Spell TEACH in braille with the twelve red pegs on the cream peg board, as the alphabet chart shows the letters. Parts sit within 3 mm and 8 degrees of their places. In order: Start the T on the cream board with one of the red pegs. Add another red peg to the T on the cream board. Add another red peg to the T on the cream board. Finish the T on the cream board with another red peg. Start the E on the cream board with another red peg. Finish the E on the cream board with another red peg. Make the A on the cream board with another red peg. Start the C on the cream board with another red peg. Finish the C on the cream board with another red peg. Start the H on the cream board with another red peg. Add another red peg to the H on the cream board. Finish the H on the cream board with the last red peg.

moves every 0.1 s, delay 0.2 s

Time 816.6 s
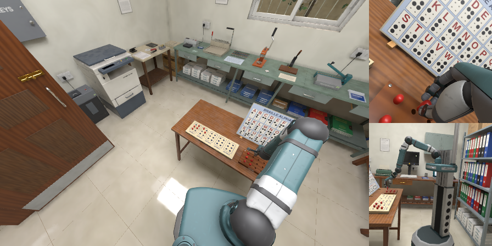C551 R634721354500600500567500574007t515537625i522558625m504559625e599585310

R459497531500489500500t502513496m500495498
R457499533500489500500i499491497
R456500533500489500500t501514495
R455500533500489500500i498490496m501495498
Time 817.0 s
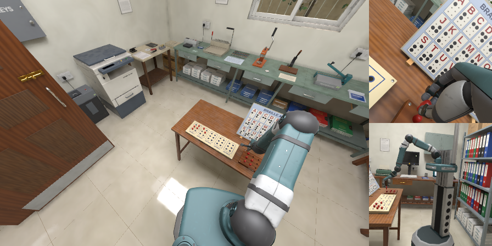C551 R620717365500600500557500582007t515537624i522558625m504559625e591581314

R455500533500489500500
R455500533500489500500t502514495
R455500533500489500500
R455500532500490501500
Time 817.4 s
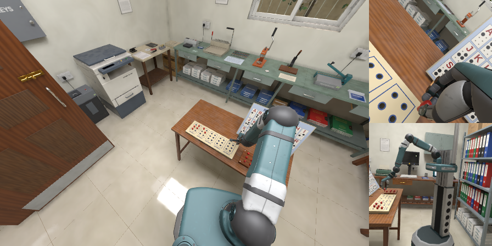C551 R602717379500600500542500591007t515537624i521558625m504559625e581582322

R455500533500490501500
R455500533500490500500
R455500533501490500500
R456500532501491500500
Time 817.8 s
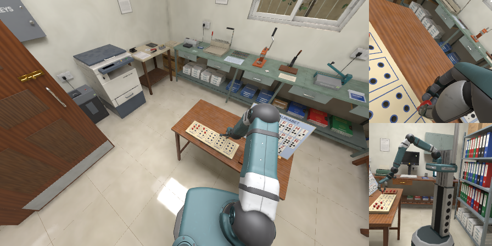C551 R583717393500600499528501596007t515537624i521558625m504559625e569585327

R460501529500492500500
R465504525500493500500
R474505518501495500500
R482506512
